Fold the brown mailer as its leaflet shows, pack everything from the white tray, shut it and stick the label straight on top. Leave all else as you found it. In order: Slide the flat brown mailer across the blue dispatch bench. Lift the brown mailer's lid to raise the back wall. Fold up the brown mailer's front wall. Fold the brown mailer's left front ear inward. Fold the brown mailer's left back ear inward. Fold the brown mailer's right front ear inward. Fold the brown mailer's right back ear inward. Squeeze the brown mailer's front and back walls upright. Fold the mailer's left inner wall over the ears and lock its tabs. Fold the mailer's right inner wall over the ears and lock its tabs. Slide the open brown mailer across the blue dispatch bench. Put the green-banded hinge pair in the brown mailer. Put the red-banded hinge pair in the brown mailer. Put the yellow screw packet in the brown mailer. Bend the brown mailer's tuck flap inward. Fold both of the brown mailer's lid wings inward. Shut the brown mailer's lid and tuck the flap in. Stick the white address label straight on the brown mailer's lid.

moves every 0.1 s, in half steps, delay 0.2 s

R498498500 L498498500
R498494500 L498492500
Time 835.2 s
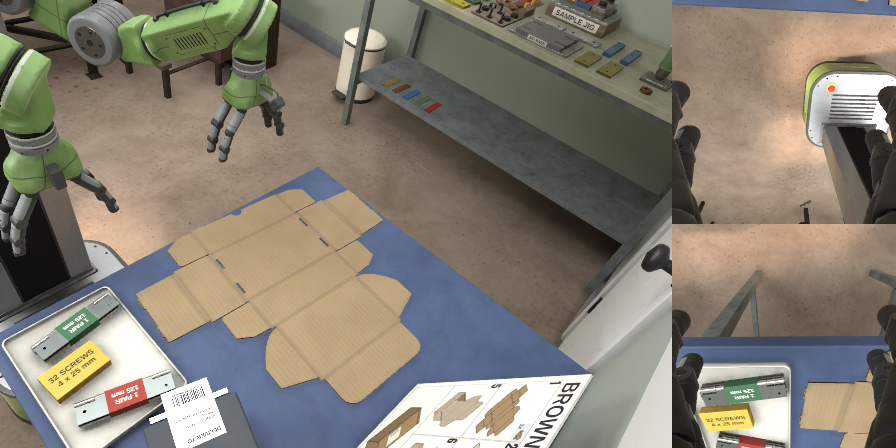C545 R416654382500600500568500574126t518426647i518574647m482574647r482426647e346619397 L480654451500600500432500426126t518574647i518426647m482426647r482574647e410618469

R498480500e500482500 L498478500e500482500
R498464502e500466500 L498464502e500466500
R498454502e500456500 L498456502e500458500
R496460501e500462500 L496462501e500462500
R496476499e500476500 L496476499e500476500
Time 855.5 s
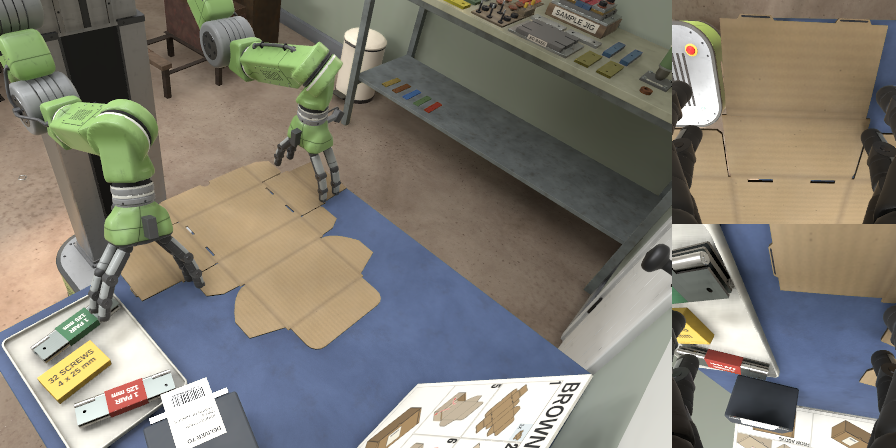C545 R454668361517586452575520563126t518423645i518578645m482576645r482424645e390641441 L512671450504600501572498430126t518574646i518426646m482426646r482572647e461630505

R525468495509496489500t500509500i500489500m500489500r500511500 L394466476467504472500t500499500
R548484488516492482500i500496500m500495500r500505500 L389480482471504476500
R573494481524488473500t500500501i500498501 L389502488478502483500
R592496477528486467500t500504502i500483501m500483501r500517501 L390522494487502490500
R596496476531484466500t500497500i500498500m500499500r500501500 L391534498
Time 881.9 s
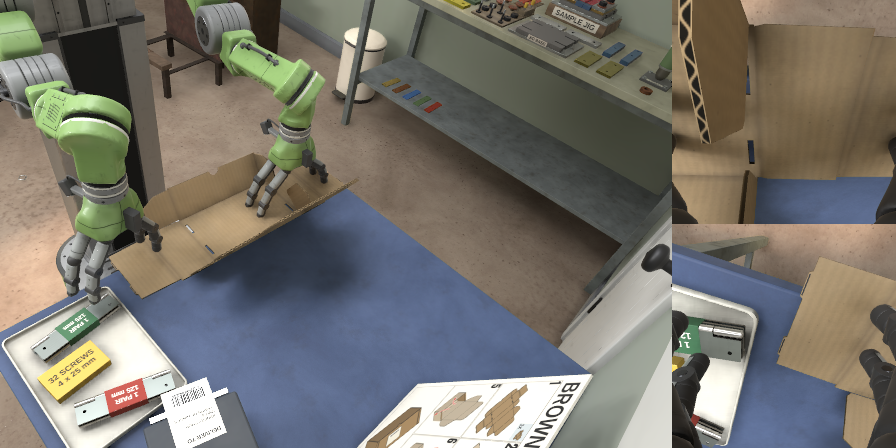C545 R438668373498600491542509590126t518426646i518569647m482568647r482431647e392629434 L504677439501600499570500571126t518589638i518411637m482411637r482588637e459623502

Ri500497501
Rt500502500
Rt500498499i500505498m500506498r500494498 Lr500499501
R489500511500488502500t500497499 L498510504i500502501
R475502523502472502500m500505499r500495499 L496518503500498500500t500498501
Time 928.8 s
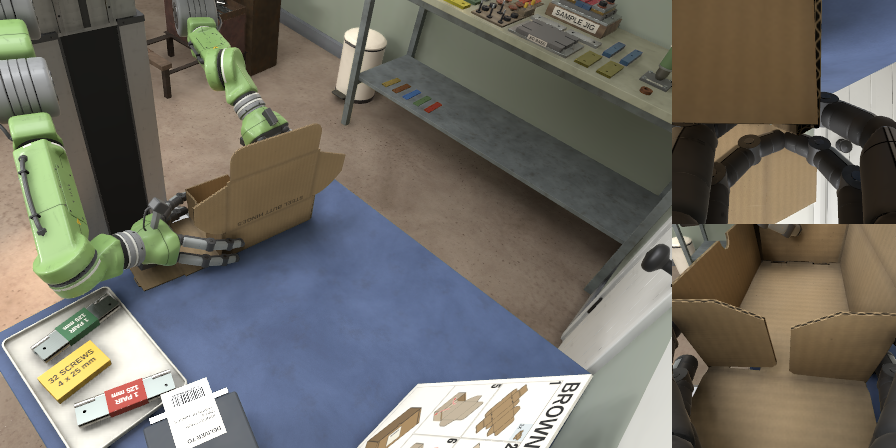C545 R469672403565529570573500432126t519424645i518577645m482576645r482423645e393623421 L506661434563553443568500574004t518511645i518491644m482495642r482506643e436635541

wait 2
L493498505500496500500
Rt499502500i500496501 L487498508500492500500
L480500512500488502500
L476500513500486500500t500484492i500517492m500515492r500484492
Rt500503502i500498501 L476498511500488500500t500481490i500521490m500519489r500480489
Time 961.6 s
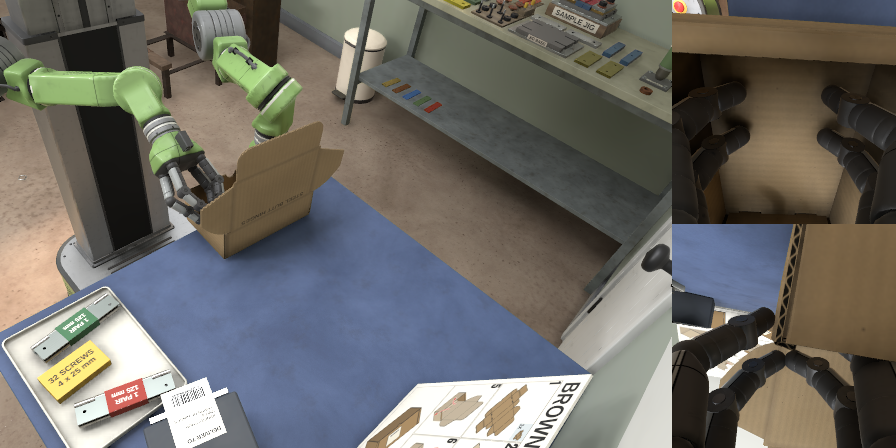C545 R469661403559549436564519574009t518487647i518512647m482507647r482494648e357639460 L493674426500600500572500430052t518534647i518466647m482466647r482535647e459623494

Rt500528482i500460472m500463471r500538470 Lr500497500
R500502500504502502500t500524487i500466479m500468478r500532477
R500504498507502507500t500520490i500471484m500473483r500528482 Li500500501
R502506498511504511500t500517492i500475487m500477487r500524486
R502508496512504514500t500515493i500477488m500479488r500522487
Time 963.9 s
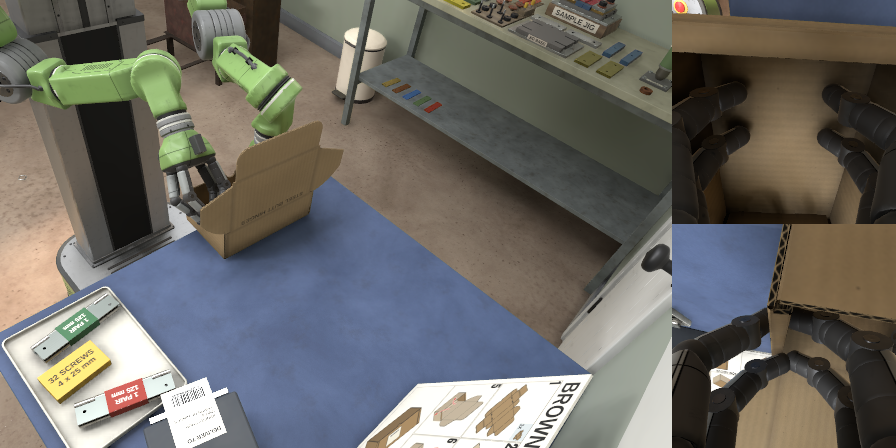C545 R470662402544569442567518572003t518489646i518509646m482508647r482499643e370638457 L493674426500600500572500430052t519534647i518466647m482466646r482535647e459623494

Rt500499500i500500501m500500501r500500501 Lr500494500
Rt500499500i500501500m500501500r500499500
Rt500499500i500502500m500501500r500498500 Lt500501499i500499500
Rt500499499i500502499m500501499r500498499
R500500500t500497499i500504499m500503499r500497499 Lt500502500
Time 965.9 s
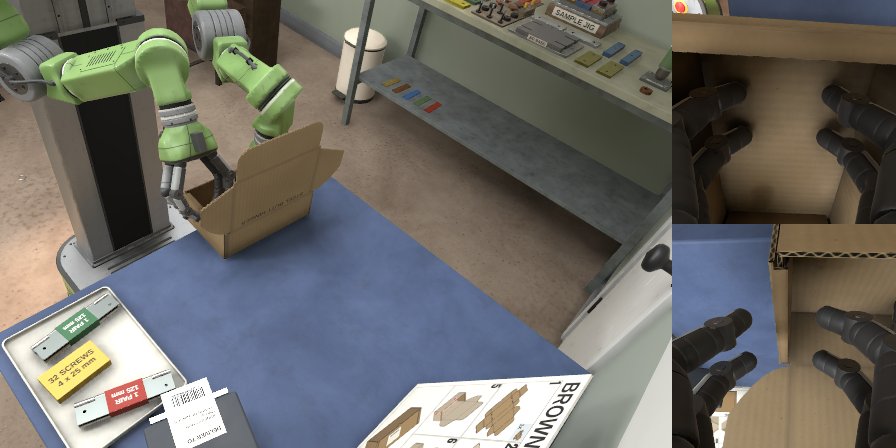C545 R468658403529589464571506570044t518470647i518530646m482530647r482470646e381632453 L493674426500600500572500430052t519534647i518466647m482467647r482534647e459622494

R458474438521456529500 L507498505502506500500i500495500m500495500r500500501
R449478425511444524500 L508496501i500494500m500498500
R446480420507440521500i500499500 L507496495r500502501
R451492411506438517500e521468444 L510498485500496500500t499504499i500494500r500503500
R459510398502440512500e520482438 L513500479500494500500i500493500
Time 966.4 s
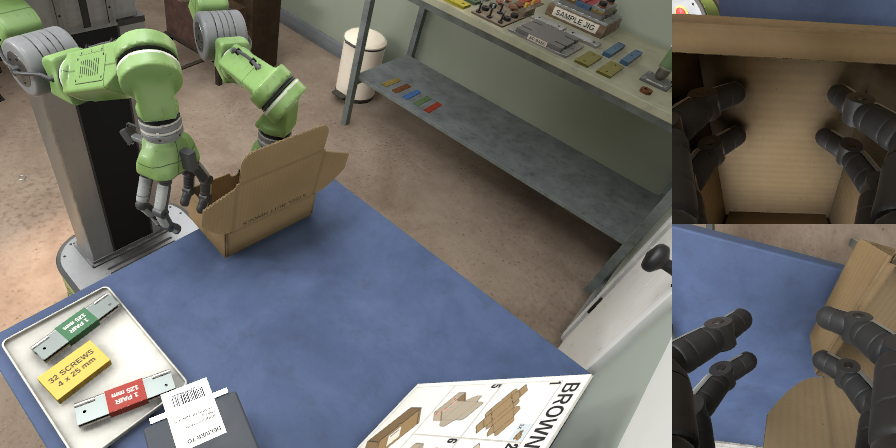C545 R458652390510599492543503590044t518470647i518530646m482530647r482470646e395619440 L495674426499600500569501428057t519538647i518465647m482462647r482533647e459622494

R466524391501442508500 L513498479r500504500
R470530387499444506500 L510498483500496500500r500504500
R472530388499446504500 L505498491t500503500i500493499r500504500
R472530390499446504500 Lt500502500i500492499r500503500
R470530389499446504500 L500498502
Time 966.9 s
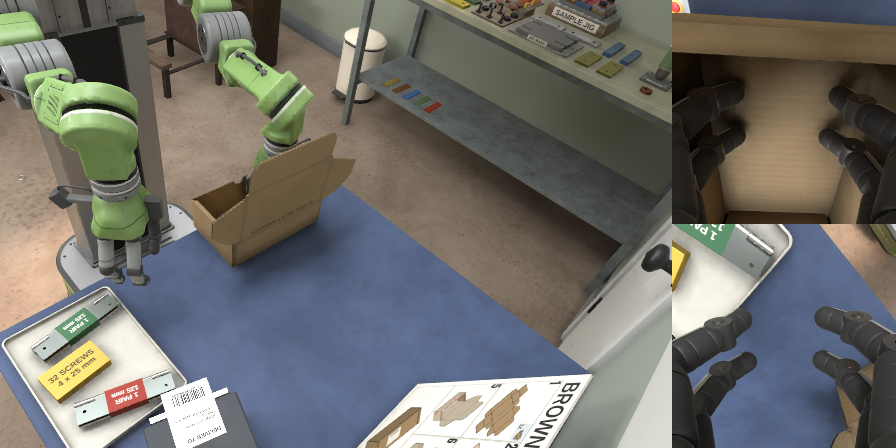C545 R449656363503600499492501600043t518470647i518529646m482530647r482470646e400616424 L498674421499600501572501431058t518539646i518464647m482462647r482536647e462621489

R472528390498446504500
R480522421498460502500 Lm500501500r500499500
R491510463 Li500492500
R499502496496496499500 Lt501502500
hold
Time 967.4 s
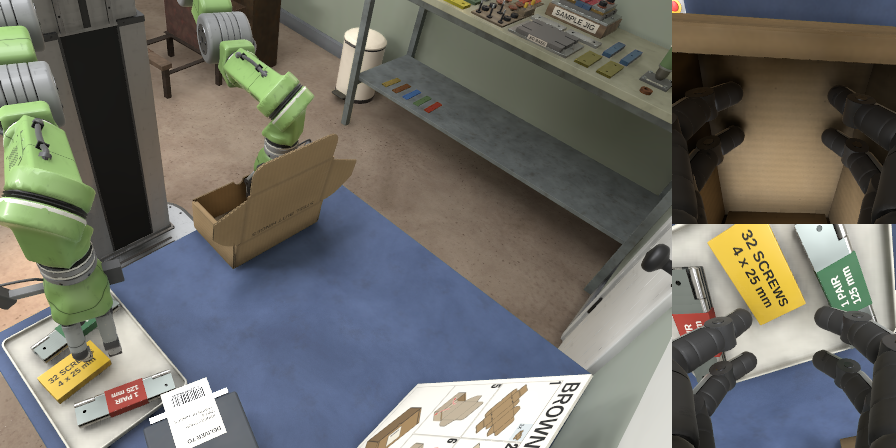C545 R442663338500600502452498588043t518470647i518529646m482530647r482470646e404613404 L498674421499600500572501431059t518538647i518463646m482461647r482538647e462621489

Lm500501500
hold
Lt500502499
R501500504
hold
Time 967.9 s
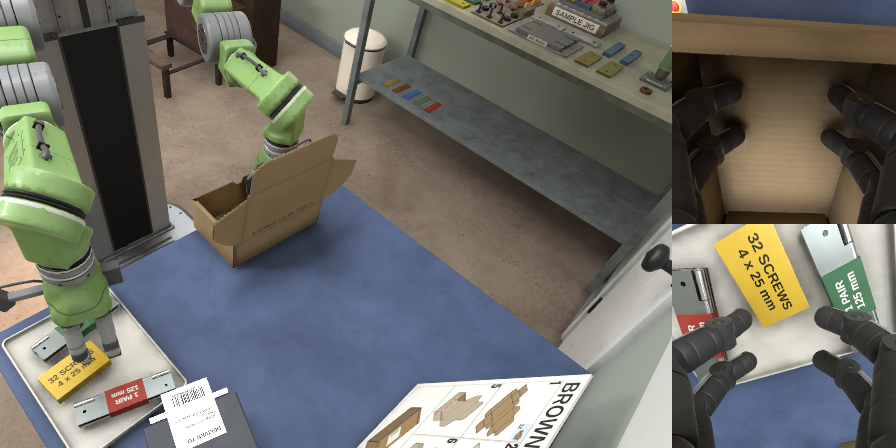C545 R442663338500600500452500588043t518470647i518529646m482530647r482470646e403614404 L498674421499600500572501431059t519538647i518462647m482462647r482538647e462621489

Lt499503500m500501500
R499498504
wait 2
B501500500
Lm500501500 B502499500
B504498500
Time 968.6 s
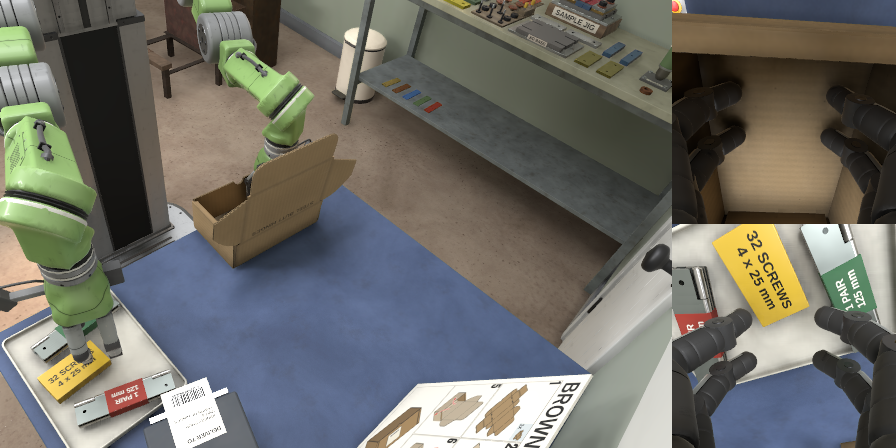C545 R442663338500600500452500588043t518470647i518529646m482530647r482470646e404614404 L498674421499600500572501431059t518537647i518462647m482462647r482538647e462621489

B506497500
B507497500
B508497500
Lt501503500 B508497500
B509496500
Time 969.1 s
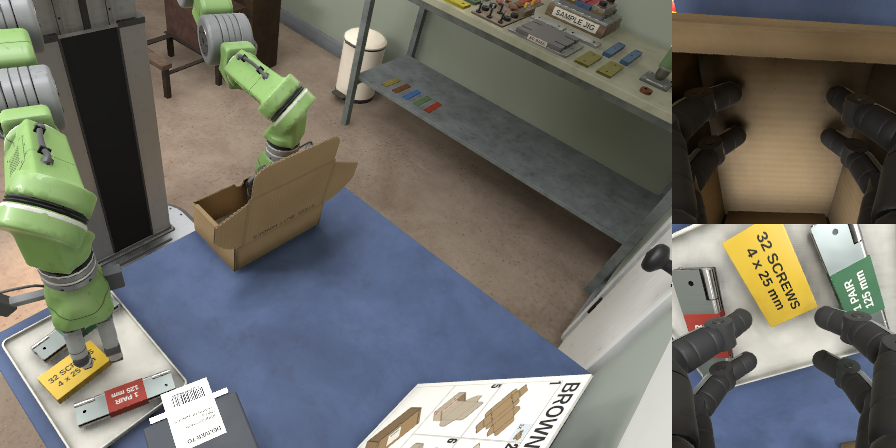C545 R443663336500600500452500588043t518470647i518529646m482530647r482470646e404614402 L499674419499600500572501431059t518537647i518462647m482463647r482538647e463621486

Li500494500 B510496500
B511496501
B510496501
B509495500
B509496500
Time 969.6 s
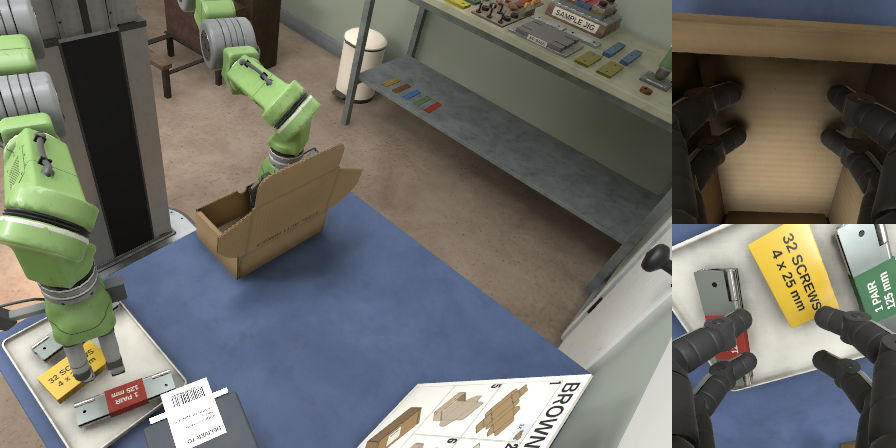C545 R445663331500600500452500588043t518470647i518529646m482530647r482470646e407614397 L501674414499600500572501431059t519538647i518462647m482463647r482538647e465621482

Lt499502500 B509497500
B508497500
B506497500
Li500494499 B505498500
Li500495499 B503499500
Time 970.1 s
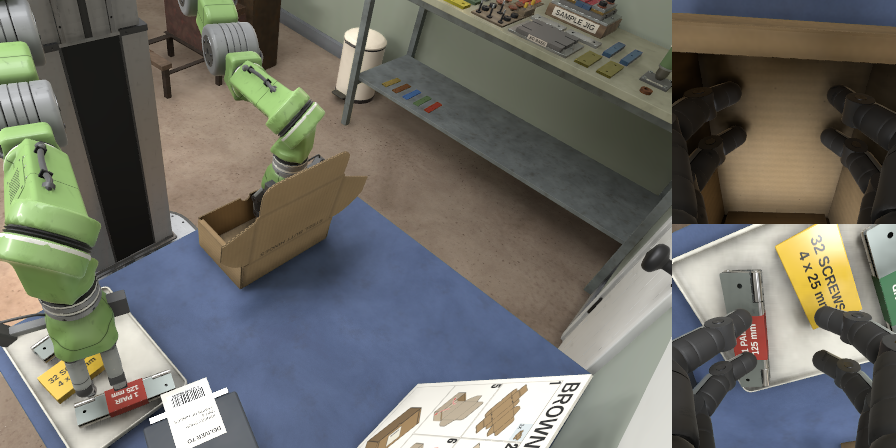C545 R447663327500600500452500588043t518470647i518529646m482530647r482470646e409614393 L503674410499600500572501431059t518538647i518462647m482463647r482537647e467621478

Lt500502499 B502499500
hold
B502499500
B504498500
Lt501504500 B507497500
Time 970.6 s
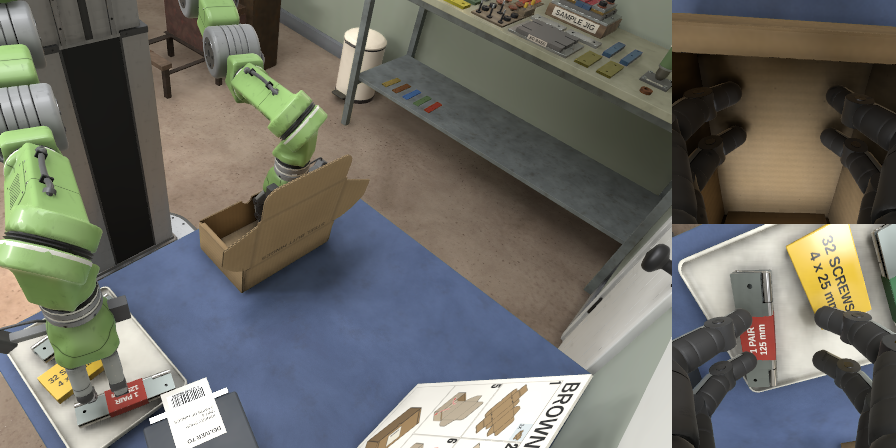C545 R448663325500600500452500588043t518470647i518529646m482530647r482470646e409614391 L503674408499600500572501431058t518537646i518462646m482463646r482537647e468621476

Li500495500 B508497500
B509496500
B509496500
B509496500
Lm500499500 B508497500
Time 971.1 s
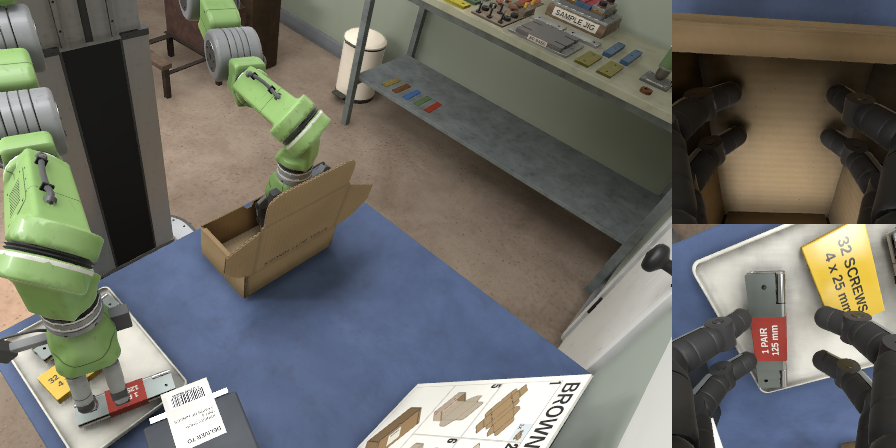C545 R449663322500600500452500588043t518470647i518529646m482530647r482470646e411614388 L505674405499600500572501431059t519537646i518462646m482463646r482537647e469621473

B506498500
Lt499503500
hold
hold
Lt500503500
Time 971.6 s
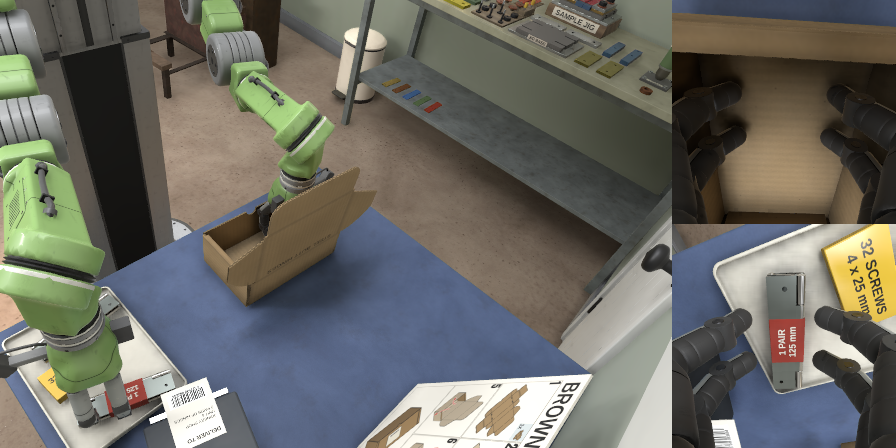C545 R451663318500600500452500588043t518470647i518529646m482530647r482470646e412614384 L506674401499600500572501431059t519537646i518462647m482463646r482537647e471621469

hold
hold
R487502525500490500500 Lt500501500i500498500m500502500r500498500
R474504547500482500500 Lt500493500i500506500m500507500r500493500
R466506562500476500500 Lt500488500i500512500m500512500r500488500
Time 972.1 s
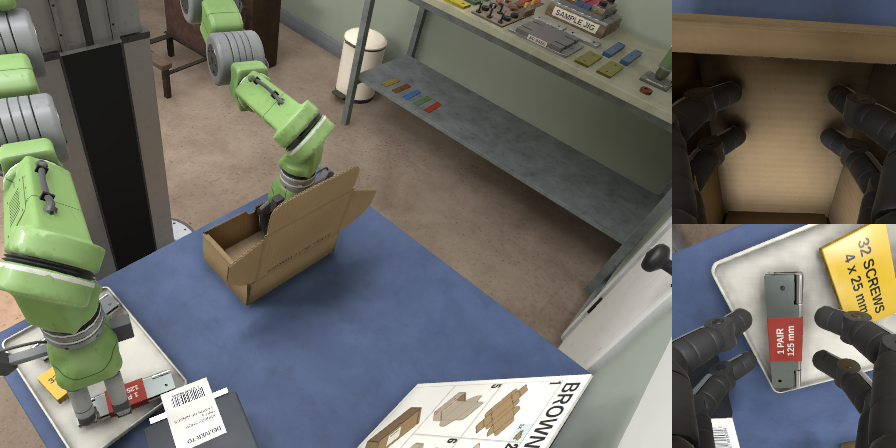C545 R451663319500600500452500588043t518470647i518529646m482530647r482470646e412614385 L506674402499600500572501431060t518538647i518462647m482462646r482537647e471621469

R468504562500476500500 L497492506t500488500i500512500m500512500r500488500
R468506560500476500500 L499454504t500495499i500507499m500507499r500492499
R468508558500476502500 L502414502t500486496i500520494m500520494r500480494
R468508558502476502500 L504398502t500478492i500530488m500530488r500470487
R468508560502476500500 L507408509498498500500t500501501i500499501m500499501r500500501
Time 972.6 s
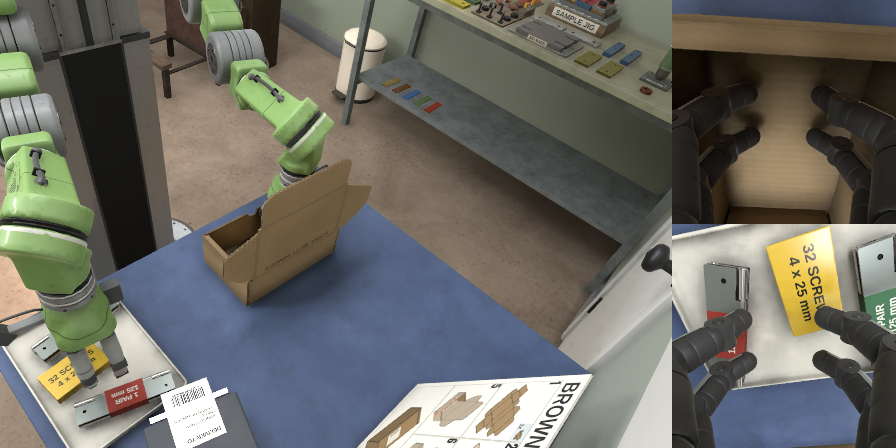C545 R444665332501600499437501577043t518470647i518529646m482530647r482470646e405622397 L506671402499600500572501431036t518526647i518474647m482475646r482525647e471619469

R466506560502476500500 L521430527496496501500t500509503m500487505r500514505
R466506558502478500500 L537452545492492503500t500511504r500516506
R476506549500480500500 L556466566487488506500
R481510538500486502500 L568468579483486506500t500501501i500497501
R489518523500492502500 L576468586483484506500
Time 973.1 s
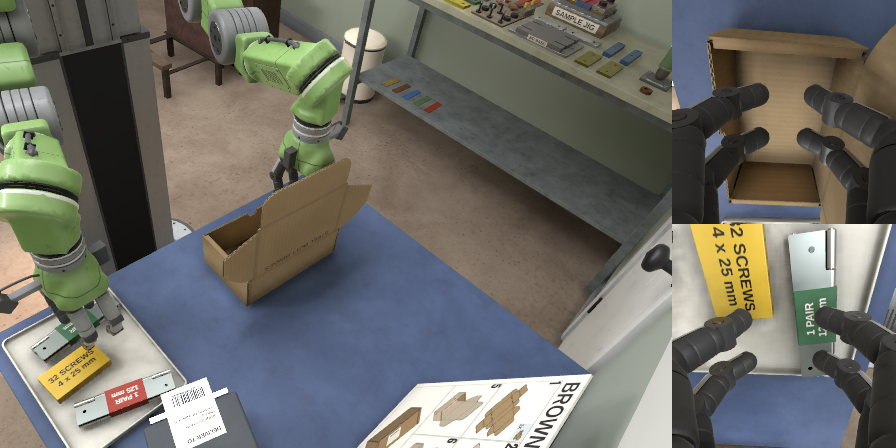C545 R435667346501600500422501563043t518470647i518529646m482530647r482470646e397628410 L510650406499600497574499433026t518522646i518480646m482479646r482520646e472610472

R495526511502496500500 L574468586483484506500
R498528504502498500500 L574468584483484506500
R498520500 L567472577483484504500
L544480552490490503500
R500502502t500503500i500498500m500497500r500503500
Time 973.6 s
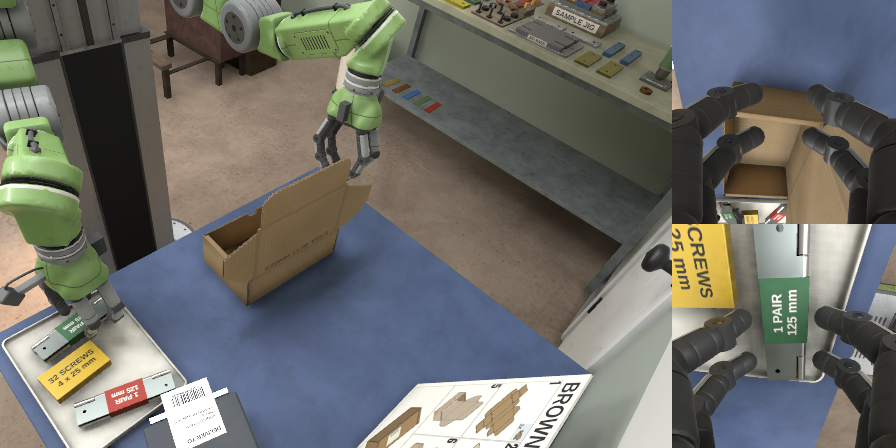C545 R433672352500600500417500556043t518470647i518529646m482530647r482470646e395632415 L529642426495598481583494444030t518523647i518477647m482477646r482523647e477608485

R498500502t500509500i500492500m500492500r500508500
Rt500512500i500488500m500488500r500512500
Rt500502500i500498500m500498500r500502500
Rt500506497i500491497m500491497r500508497
Rt500515493i500478491m500478491r500520491
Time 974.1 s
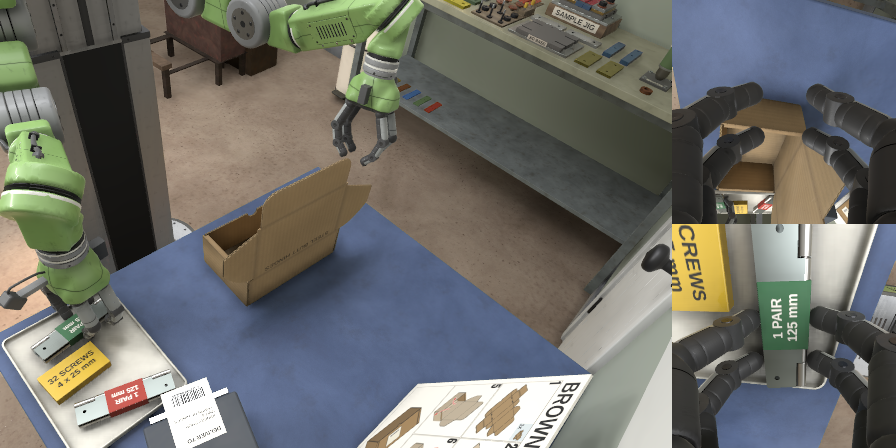C545 R433673352500600500417500556031t518477647i518524647m482524647r482477647e395633415 L535640432494597476585492448030t518523647i518477647m482477646r482523647e479608488

Rt500523490i500469486m500469486r500530486
hold
Rt501521491r500528488
hold
hold
hold
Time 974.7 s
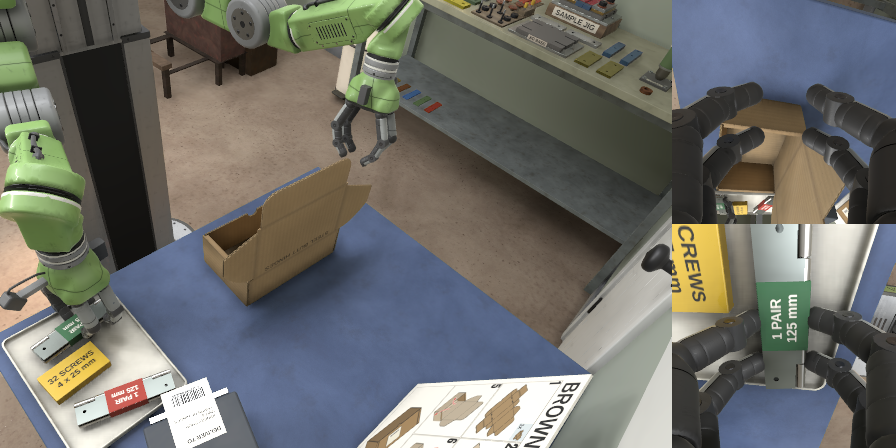C545 R433674352500600500417500556028t518479646i518523646m482522646r482479645e395633415 L535640432494597476585492448030t518523647i518477647m482477646r482523647e479608488

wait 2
R500494502
R500474502
R504454502
R521442507498504498500e508454497
R543440514496510498500
R570440521495518495500 Le504510499
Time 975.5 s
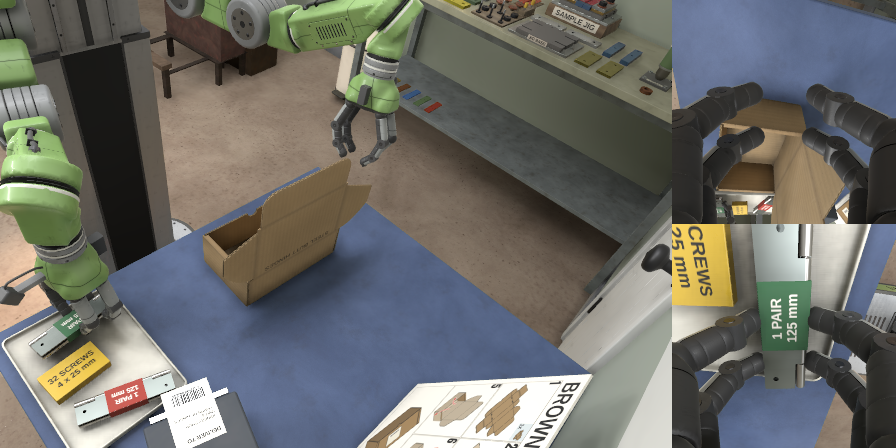C545 R433669352500600500417500556028t519479646i518523646m482522646r482478645e395630415 L535640432494597476585492448030t518523647i518477647m482477646r482523647e479608488

R591444528495522493500
R604446538497520494500
R603456547497516496500
R599472563496512498500
R594482572498506498500
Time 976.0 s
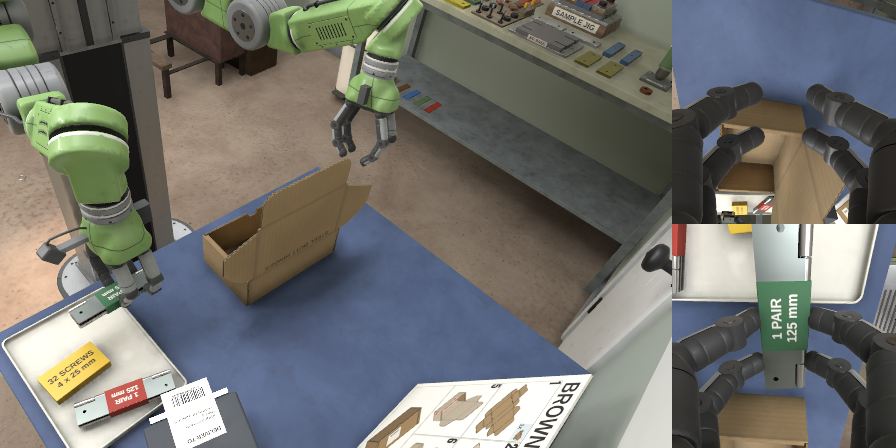C545 R452655357504600497427505568028t519479646i518523646m482522646r482478645e402620414 L535640432494597476585492448030t518523647i518477647m482477646r482523647e479608488

R591490580
R588496582
R588498584
R590498584
R590496582
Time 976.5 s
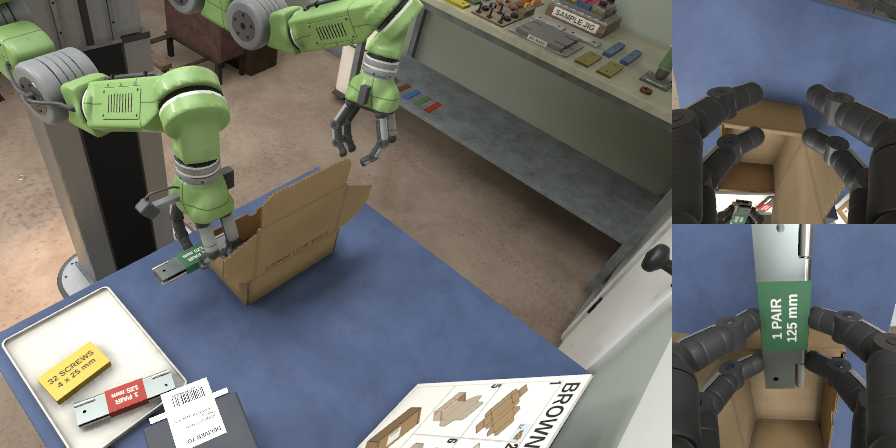C545 R476652375504600495430507571028t519479646i518523646m482522646r482478645e412615417 L535640432494597476585492448030t518523647i518477647m482477646r482523647e479608488

R585498579
R568498567
R550500549
R527508528
R511516511
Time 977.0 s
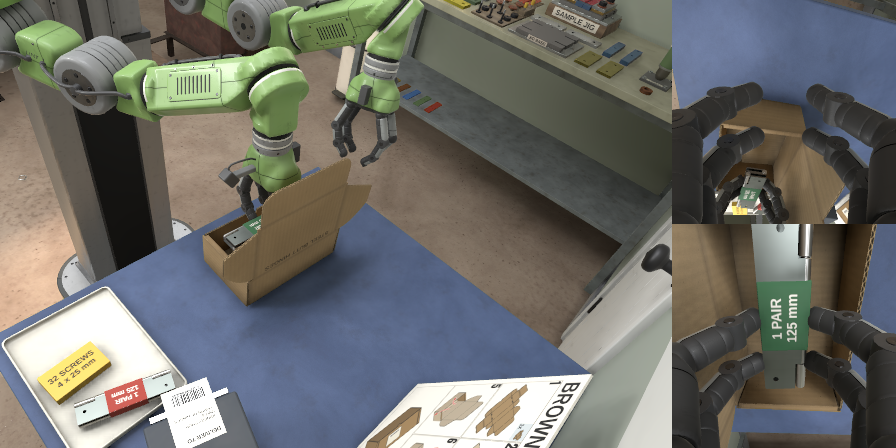C545 R499652395504600495430506571028t519479646i518523646m482522646r482478645e425611422 L535640432494597476585492448030t518523647i518477647m482477646r482523647e479608488

R500512502
hold
R496498499
hold
hold
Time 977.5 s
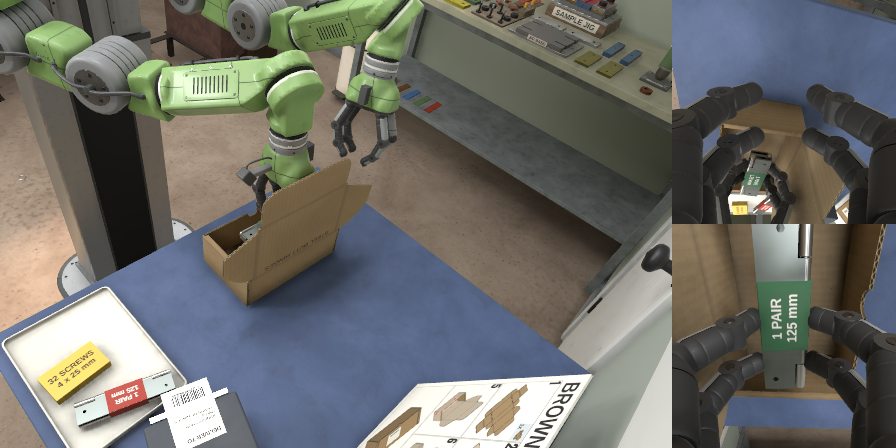C545 R503655398505600495430507571028t519479646i518523646m482522646r482478645e428611423 L535640432494597476585492448030t518523647i518477647m482477646r482523647e479608488

hold
R496496499
R494496499 L496498499
R494496499t499520491i501470486m501471486r501528488
R494496499i501470486m501471486r501528488 L496498499
Ri501470486m501471487r501528488
Rt500520492i501470487m501471487r501528488
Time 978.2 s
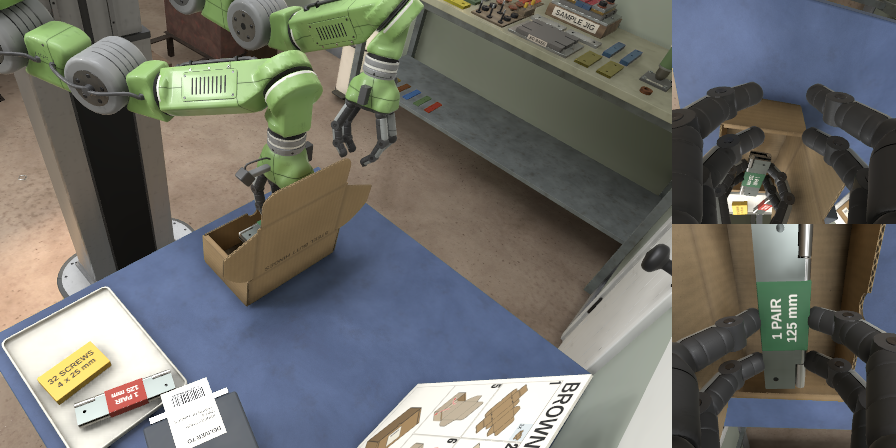C545 R502655398505600495430507571028t518479646i518522646m482522646r482478645e428611423 L535640432494597476585492448030t518523647i518477647m482477646r482523647e479608488

R498506500i501470487m501471487r501528488
R498534500502500502500i501470486m501471487r501528488
R496564499503500504500i501470486m501471487r501528488
R496578499503500504500i501470486m501471487r501528488
R498570500504500502500i501470486m501471487r501528488
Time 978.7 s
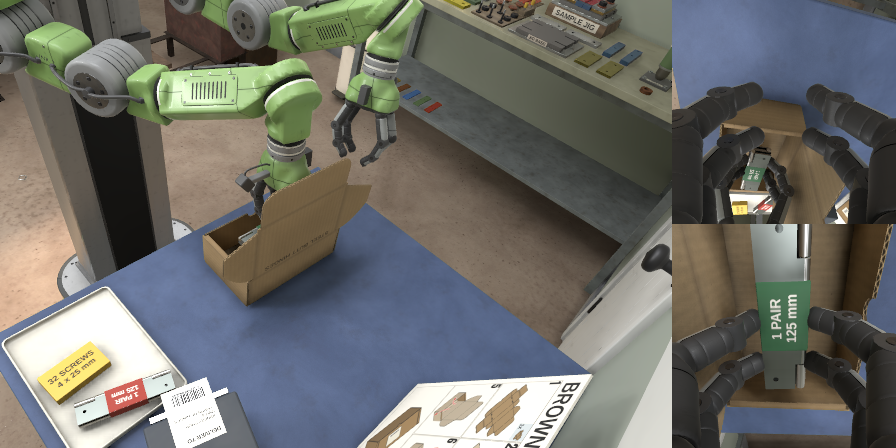C545 R502659398503600496430505571028t518479646i518522646m482522646r482478645e428612423 L535640432494597476585492448030t518523647i518477647m482477646r482523647e479608488

R498544500i501471486m501471487r501528488
R498518500i501470486m501471487r501528488
R498506502i501471486m501471487r501528488
R496508501t500514495i501480493m501480493r501519494
Rt500503499i500495499m500495499r500505499
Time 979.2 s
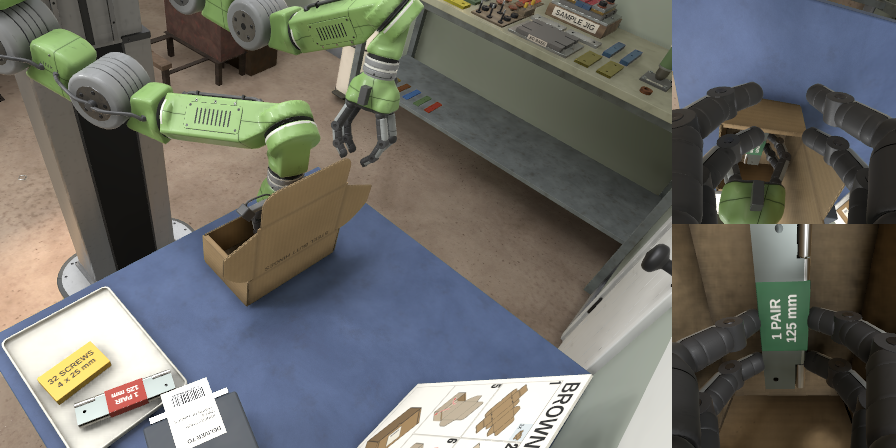C545 R502672398502600498430502571028t518479646i518522645m482522645r482478645e428617422 L535640432494597476585492448030t518523647i518477647m482477646r482523647e479608488

Rt500499500i500501500m500501500r500499500
Rt500499500i500501500m500501500
Rt500499500i500501500m500501500r500499500
Rt500498500i500502500m500502500r500498500
Rt500497500r500498500
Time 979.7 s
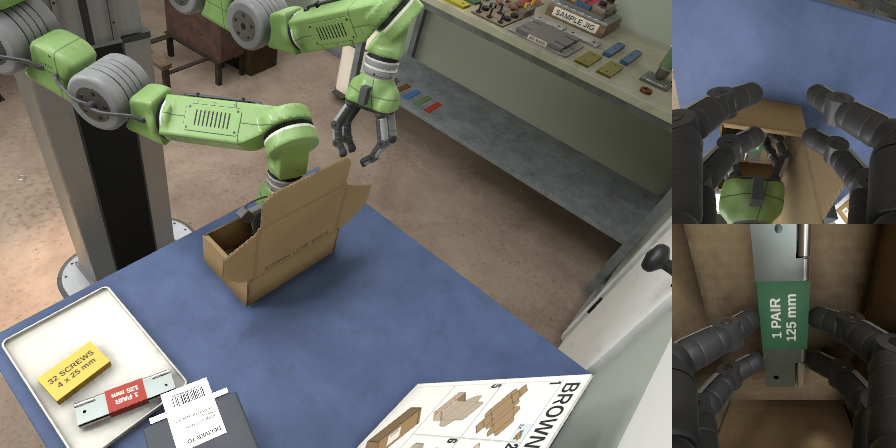C545 R502673398502600498430502571032t518476646i518525646m482525646r482476646e428618422 L535640432494597476585492448030t518523647i518477647m482477646r482523647e479608488

Rt500498500
hold
Rm500501499
Rm500501499
hold
Rm500502500
hold
Rt500501499m500503500
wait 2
R496448501498500498500t500499500
R496400501497500496500
R496392499495500495500
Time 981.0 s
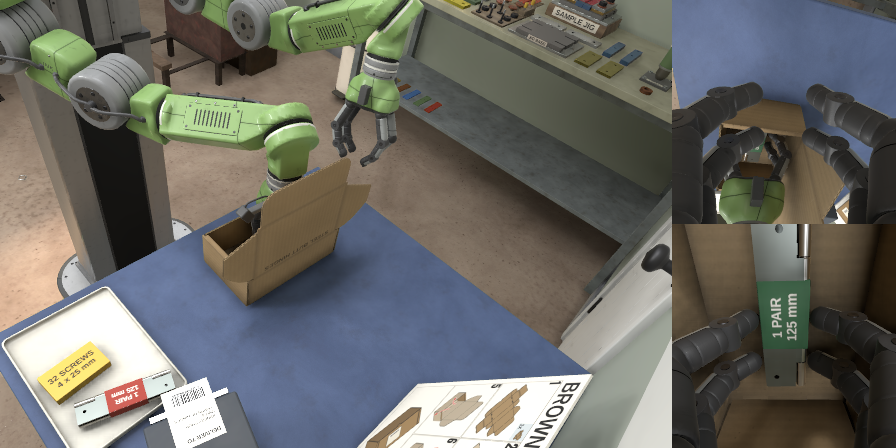C545 R502673398502600498430503571035t518475645i518526646m482526645r482474646e428618422 L535640432494597476585492448030t518523647i518477647m482477646r482523647e479608488

R491424495496500498500t500496501i500502500m500501501r500497500
R476456483i500503500m500502501
R460480465i500503500r500497500
R435494441t501498500r500498500
R415496421i500502500
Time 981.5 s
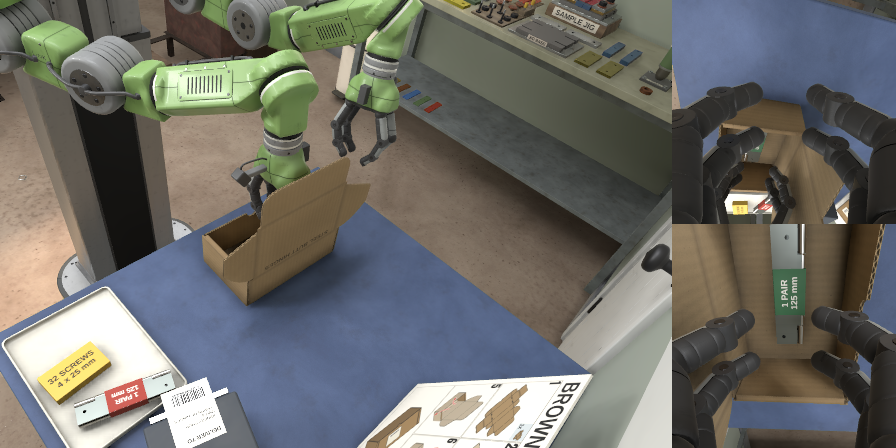C545 R500654397505600495430507571040t518471646i518528646m482529646r482472646e426611422 L535640432494597476585492448030t518523647i518477647m482477646r482523647e479608488

R402498413
R402498413r500499500
R402500413m500501500
R406500411
R413504408500502502500
